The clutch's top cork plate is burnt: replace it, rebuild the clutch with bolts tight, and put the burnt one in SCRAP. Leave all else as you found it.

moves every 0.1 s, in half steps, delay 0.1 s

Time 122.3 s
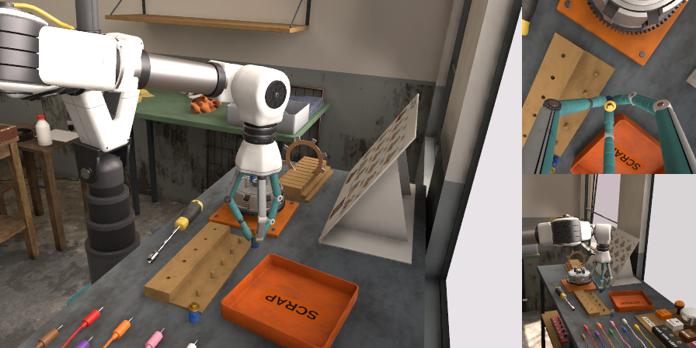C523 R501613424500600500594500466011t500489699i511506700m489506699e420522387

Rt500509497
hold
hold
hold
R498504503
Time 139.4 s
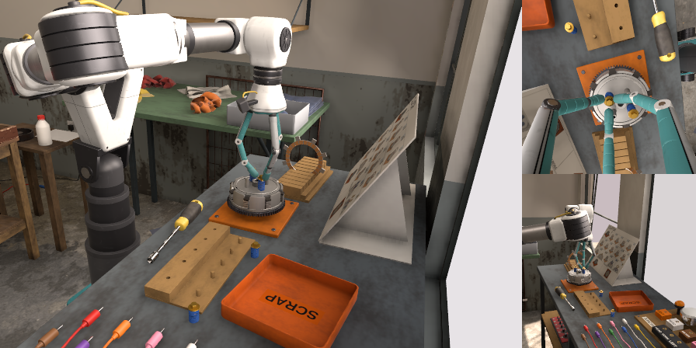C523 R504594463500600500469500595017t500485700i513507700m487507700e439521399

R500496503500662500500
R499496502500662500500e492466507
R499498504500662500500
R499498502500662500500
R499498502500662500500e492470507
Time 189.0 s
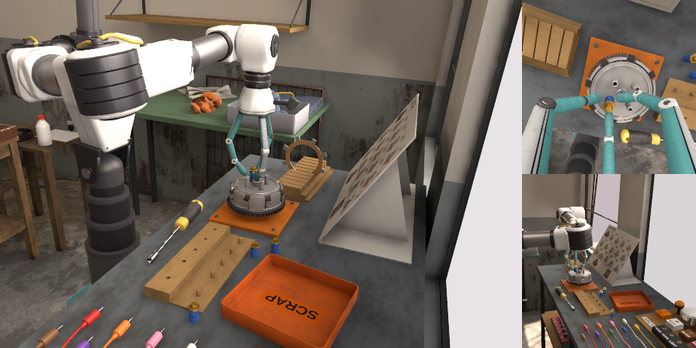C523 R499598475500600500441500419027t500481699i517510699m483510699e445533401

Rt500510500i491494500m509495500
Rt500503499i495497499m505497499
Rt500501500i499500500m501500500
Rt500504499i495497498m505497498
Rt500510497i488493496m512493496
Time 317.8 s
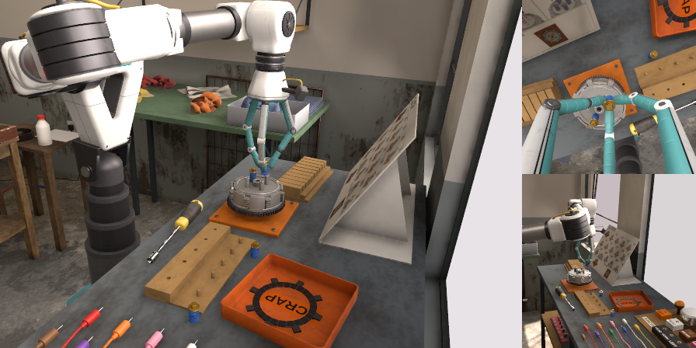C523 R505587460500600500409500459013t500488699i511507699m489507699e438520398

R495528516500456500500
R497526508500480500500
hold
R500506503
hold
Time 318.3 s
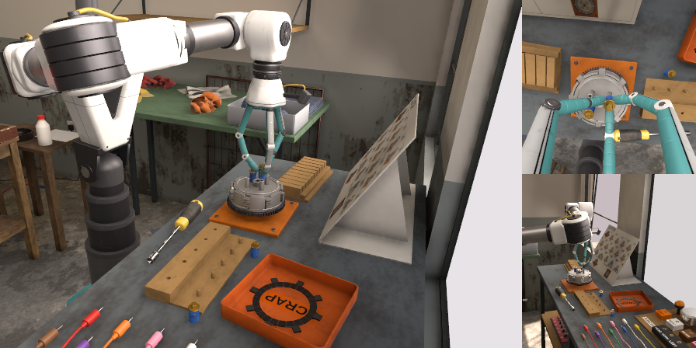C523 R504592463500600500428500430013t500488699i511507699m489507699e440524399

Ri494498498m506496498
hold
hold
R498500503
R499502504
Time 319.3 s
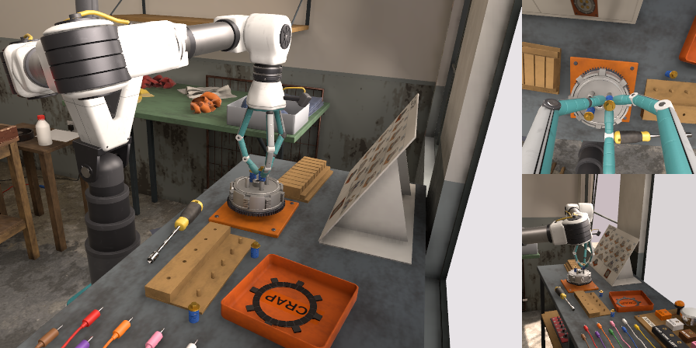C523 R504593463500600500428500430013t500488699i511507699m489507699e440525399

hold
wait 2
R500500503
R500504503
R500506503
R500508503
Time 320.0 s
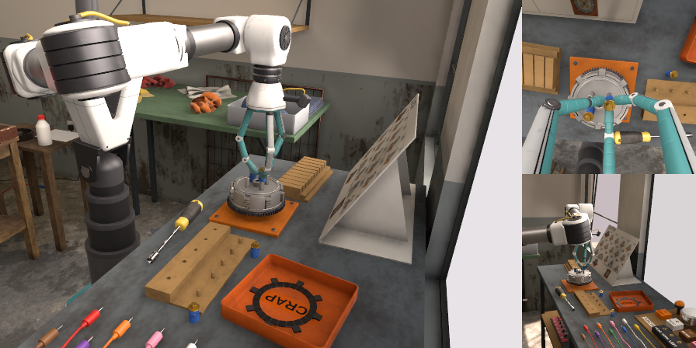C523 R504593463500600500428500430013t500488699i511507699m489507699e440525398

R499508504
R498508503
R498508503
R499506502
hold
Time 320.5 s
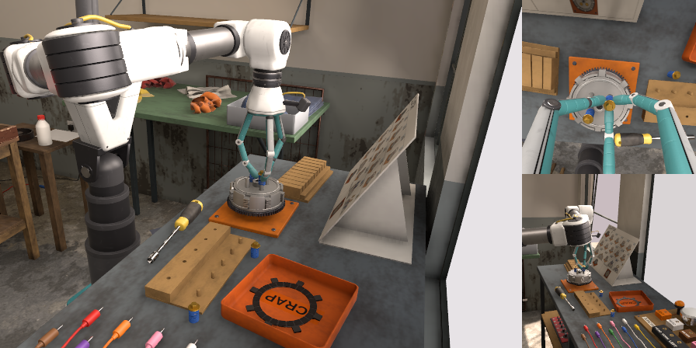C523 R504595463500600500428500430013t500488699i511507699m489507699e440526398

Rm507498498
hold
hold
hold
R499496504
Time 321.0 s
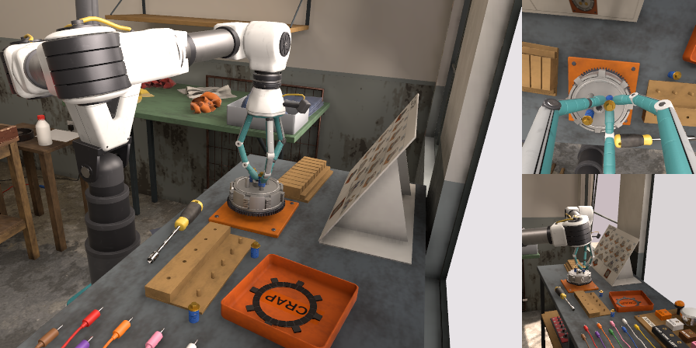C523 R504596463500600500428500430013t500488699i511507699m489507699e440527398

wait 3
R499496502
hold
hold
Rt500501500i497499499m503498499
Rt500499500i500500501m500500501
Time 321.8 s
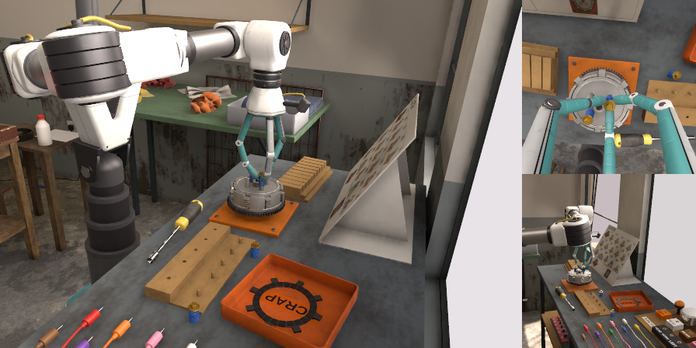C523 R504596463500600500428500430013t500488699i511507699m489507699e440527398

Ri501500500m499501500
Rt500499500i501501500m499501500
Rt500498500i502501499m498501499
Rt500497500
Rt500497500m498501500
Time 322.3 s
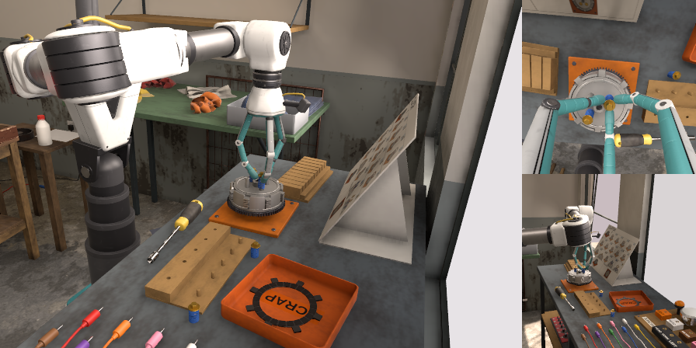C523 R504596463500600500428500430017t500486699i513508699m487508699e440527398

Rt500498500i501501500
hold
Rt500499500i501500500m499500500
R498496503
R499494502i501500500
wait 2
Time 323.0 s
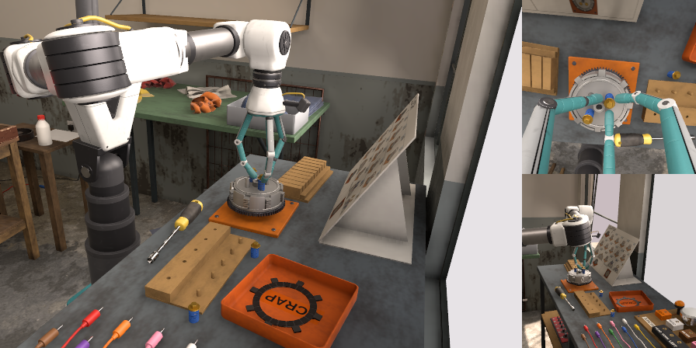C523 R504595463500600500428500430023t500482699i515509699m485509699e440527398

hold
Rt500502500i499499500m501499500
Rt500504500i494496500m503498500
Rt500504500i493496500
Rt500504500i497498500m503498500
Rt500504500i502501500m503498500
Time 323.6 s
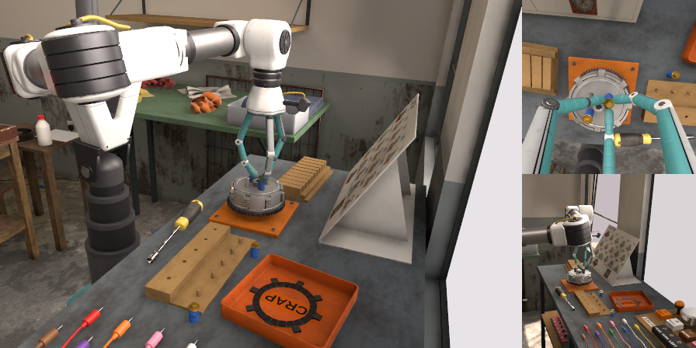C523 R504595463500600500428500430015t500486699i511506699m487508699e440526398

Rt500501500i498499500m501499500
Rt500505498i490495497m507496497
Rt500506498m508495497
Rt500506498i491495497m509495497
Rt500505499i493496498m507496498
R498500503500508500500t500506498i491495497m508495497
R498502503500550500500t500507498i490494496m509494497e494490498
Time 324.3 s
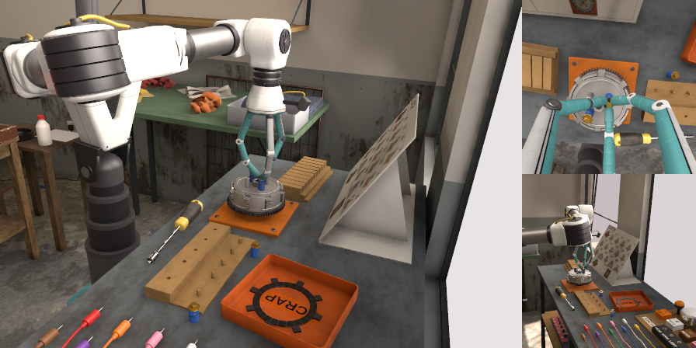C523 R504595463500600500428500430007t500490698i508504699m491506698e440526398

R498502503500598500500t500508497i488494495m511493496
R498502503500636500500t500508497i487493495m512492495
R499502504500654500500t500509496i485493494m513492494e498482503
R499502504500660500500t500510496i484493493m514491494
R499502504500662500500
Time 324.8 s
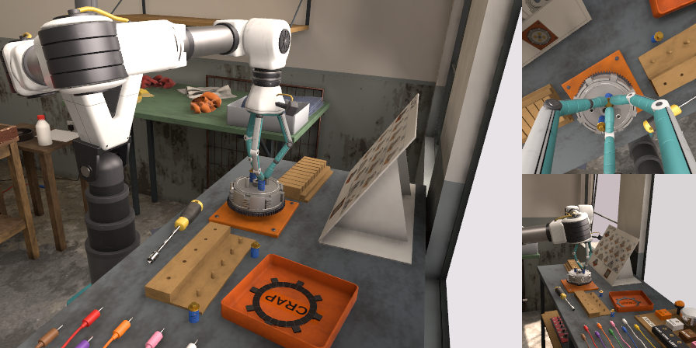C523 R504595463500600500400500496007t500491698i509503698m491506698e439524398

R499502504500664500500e496478502
R499502504500664500500
R499502504500664500500
R500502503500662500500e496476505
R500502503500662500500
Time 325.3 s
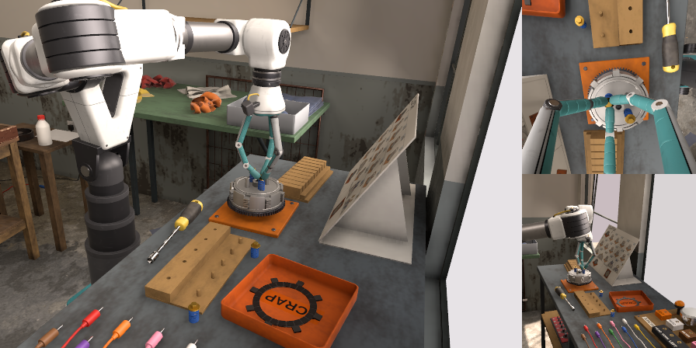C523 R504595463500600500453500588006t500491698i509503698m492507698e439519399

R500502503500662500500e494472505
R500502503500664500500
R500502503500664500500e494470508
R500502503500664500500
R500502503498662499500e494466511
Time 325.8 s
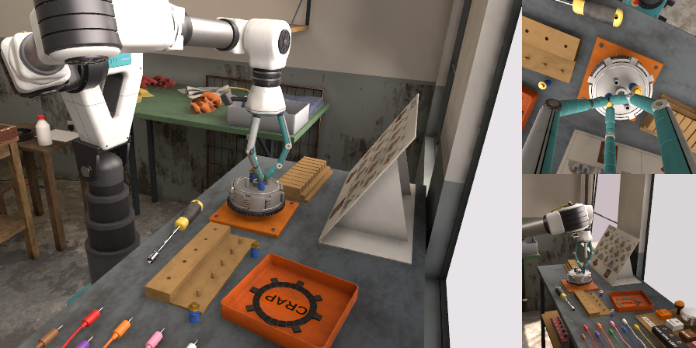C523 R504595463500600500559500581006t500491697i509503698m492507698e438513401

R500502503500662500500
R500502503500662500500e494468511
R500502503500664500500
R500502503500664500500e495466514
R499502502500664500500
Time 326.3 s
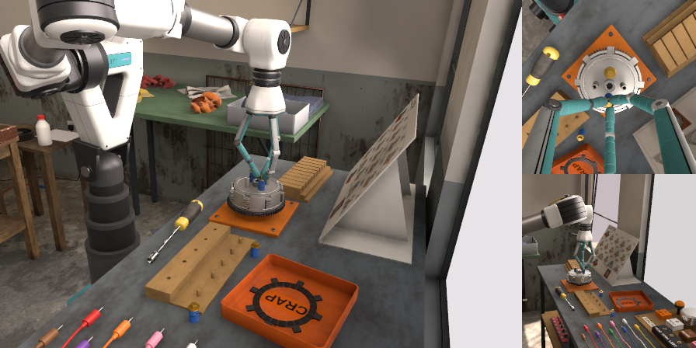C523 R504595463500600500598500482006t500491697i509503698m492507698e437506403

R499502502500664500500e495462519
R499502502500662500500
R499502502500662500500e496458525
R499502502500662500500
R499502502500656500500
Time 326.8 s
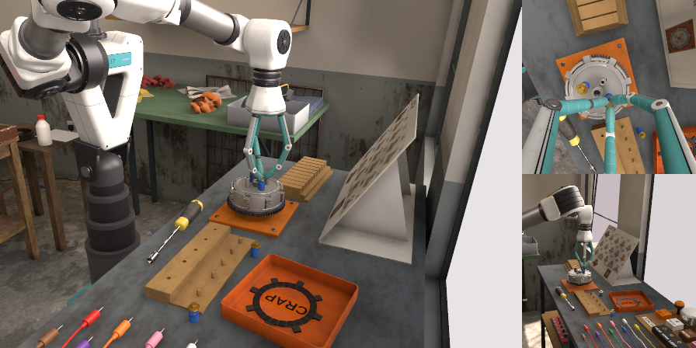C523 R504595463500600500527500404006t500491697i509503698m492507698e436499407

R499502502500614500500e495470519
R499502502500566500500
hold
hold
hold
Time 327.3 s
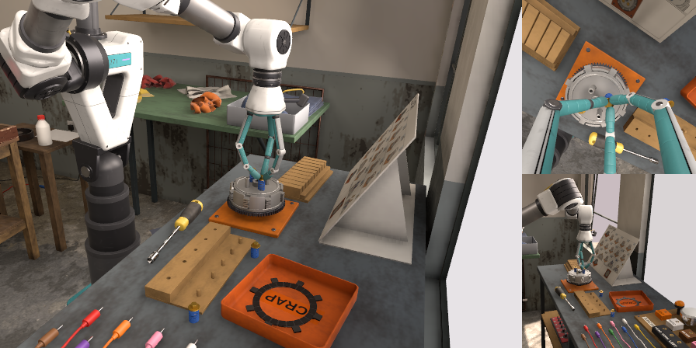C523 R504595463500600500466500406006t500491697i509503698m492507698e435492411

hold
R499500502t500508497i486494494m512491495
R499498502500490500500t500503500i493498498m505495498
R498494503500448500500t500496501i501503500m498499500
R498492503500400500500t500494502i504505501m496500501
R498492503500362500500t500494502m495501502e504540472
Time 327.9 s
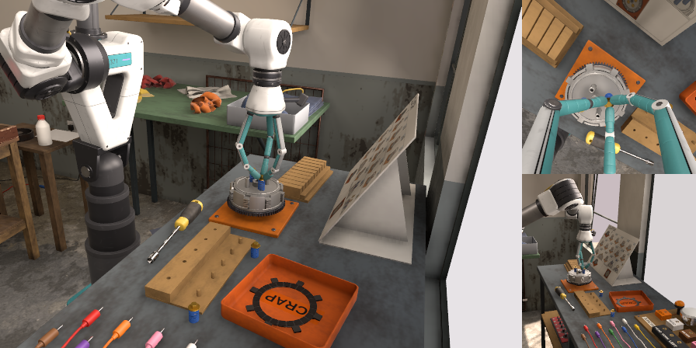C523 R504595463500600500478500402009t500489698i510504699m490506698e435493411

R499494502500346500500t500497501e505542474
R500496503500342500500t500499500m499500500
R500498503500340500500t500501500
R499500502500338500500e506544479
R499498502500338500500
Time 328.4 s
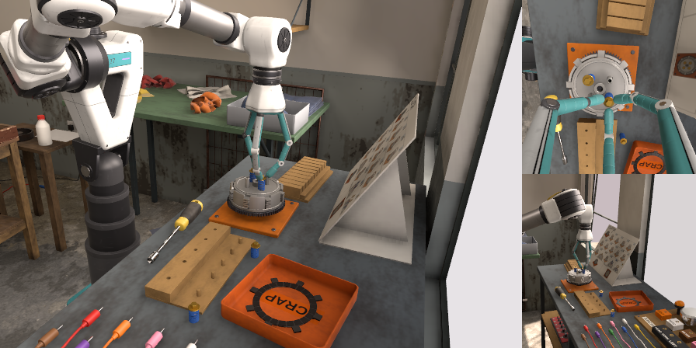C523 R504594463500600500574500433016t500485700i513507699m487507699e436501405

R499498502500338500500
R499498504500338500500e507540485
R499498504500338500500
R500498503498338499500e504532488
R499498502498338499500
